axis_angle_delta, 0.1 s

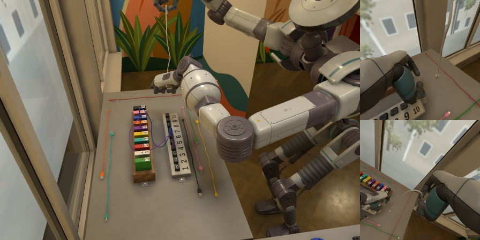R 677 -357 495, 1 0 -100, 100 0 1, 0, tips 23 46 134, 28 67 137, 9 56 78. L 711 -233 138, -3 -38 -92, -98 18 -4, 9, tips 24 -37 133, 26 -80 135, 9 -54 93. Base. Camera 811 942 880, -12 -78 -61, -99 15 0

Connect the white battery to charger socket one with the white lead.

right position: 0.0 0.0 0.0; gripper: 0.0; thumb: 0.5 2.5 -1.5; index: 0.5 -2.4 -1.7; middle: 0.0 0.0 0.0
left position: 0.0 -1.1 -0.1; rotation: 0.24 -0.04 -0.97 2.1; gripper: 0.9; thumb: 0.0 0.1 0.1; index: 0.0 -0.1 0.0; middle: 0.0 0.0 0.0
base: 0.0 0.0 0.0
